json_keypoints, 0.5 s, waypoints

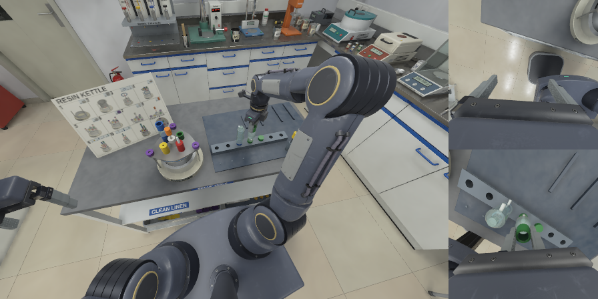R 442 -337 136, 0 0 -100, 50 -86 0, 28. L 271 340 286, 0 0 -100, 0 -100 0, 110. Base. Head -22 55. Camera 38 -27 659, 53 -21 -82, -37 -93 0
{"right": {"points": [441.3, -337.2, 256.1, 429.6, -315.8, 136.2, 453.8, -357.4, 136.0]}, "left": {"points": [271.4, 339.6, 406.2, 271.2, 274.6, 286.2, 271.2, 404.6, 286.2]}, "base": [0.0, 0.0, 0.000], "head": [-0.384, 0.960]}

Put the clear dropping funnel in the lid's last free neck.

{"right": {"points": [441.2, -337.3, 319.1, 436.6, -328.0, 199.1, 446.7, -345.2, 199.1]}, "left": {"points": [271.4, 339.8, 406.2, 271.1, 274.7, 286.2, 271.2, 404.7, 286.2]}, "base": [0.1, 0.2, 0.000]}
